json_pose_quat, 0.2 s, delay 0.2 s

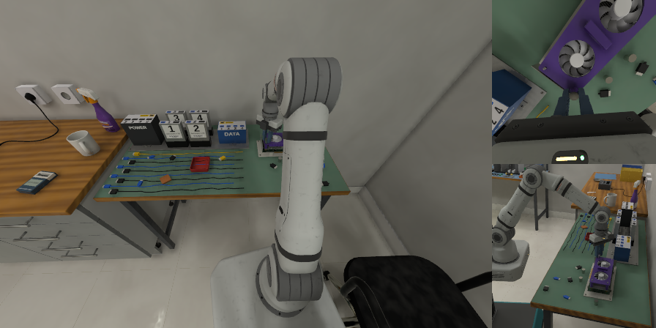R 601 -124 93, 0 0 -100, -83 -55 0, 17. Camera 2 131 590, 67 -17 -72, -24 -97 0
{"arm": {"position": [0.601, -0.124, 0.093], "rotation": [0.001, -0.881, 0.473, 0.000], "gripper": 0.017}}

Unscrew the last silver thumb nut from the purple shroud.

{"arm": {"position": [0.602, -0.124, 0.094], "rotation": [0.001, -0.979, 0.202, -0.001], "gripper": 0.000}}
